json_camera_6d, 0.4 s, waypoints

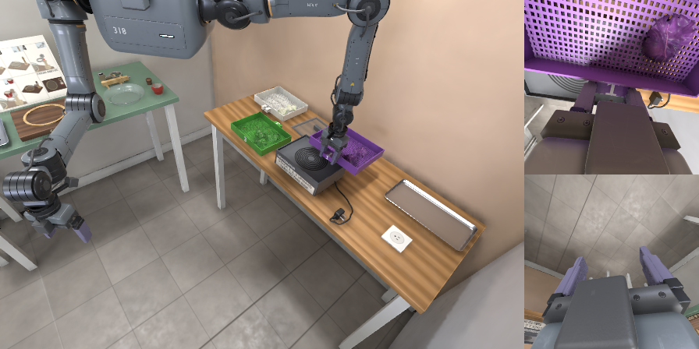R -547 169 773, -7 68 73, -99 -12 1, 94. L 270 -71 1115, -7 69 72, 65 58 -49, 49. Base. Camera 876, 7 -68 -73
{"right": {"position": [-0.547, 0.169, 0.773], "rotation": [-0.098, 0.719, -0.688, -0.992, -0.122, 0.014], "gripper": 0.094}, "left": {"position": [0.270, -0.071, 1.115], "rotation": [0.760, -0.434, 0.484, 0.646, 0.582, -0.494], "gripper": 0.049}, "base": [0.000, 0.000, 0.000]}

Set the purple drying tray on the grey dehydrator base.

{"right": {"position": [-0.546, 0.169, 0.773], "rotation": [-0.098, 0.720, -0.687, -0.992, -0.121, 0.015], "gripper": 0.094}, "left": {"position": [0.171, -0.066, 1.100], "rotation": [0.754, -0.437, 0.490, 0.652, 0.583, -0.484], "gripper": 0.039}, "base": [0.000, 0.000, -0.001]}
